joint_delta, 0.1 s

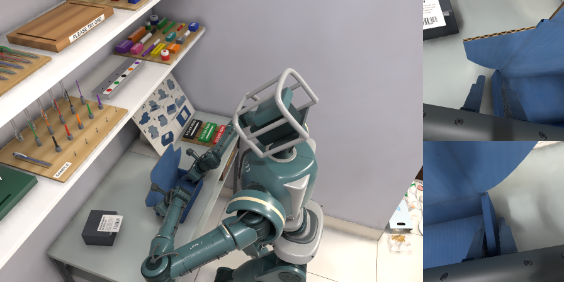R joints 58 39 -89 121 18 -84 87, 451 -112 780, 65 -1 -76, 0 -100 1, 17. L joints 77 49 -95 128 38 -70 75, 454 124 851, 60 -17 -78, -26 -97 2, 28. Torso joints 325. Base. Camera -53 819 1984, 27 -68 -68, -93 -36 -1

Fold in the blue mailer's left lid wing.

R489498487487468510510500 L515557496492567607368500 T499 B500500500
